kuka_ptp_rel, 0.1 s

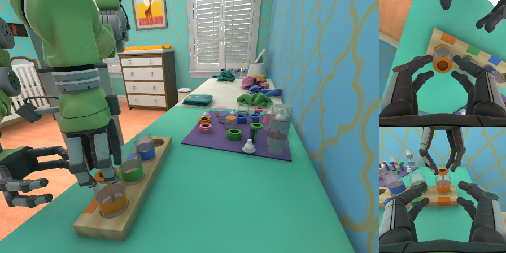R joints -1 -9 26 59 -109 67 149, 551 19 96, 51 85 -14, 86 -52 0, 61, tips 18 -38 147, 18 38 147, -18 38 147, -18 -38 147. L joints -10 19 47 33 41 -121 42, 607 111 121, 1 1 -100, -99 16 -1, 39, tips 19 28 147, 18 -27 147, -18 -27 147, -18 27 147. Torso joints 715. Base. Camera 925 160 322, -85 33 -40, 38 92 -5

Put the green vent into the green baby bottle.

R: GRIP(60.8)
L: PTP_REL {A1 1.22, A2 -1.50, A3 1.97, A4 0.70, A5 1.14, A6 -1.87, A7 -1.23}
L: GRIP(39.4)
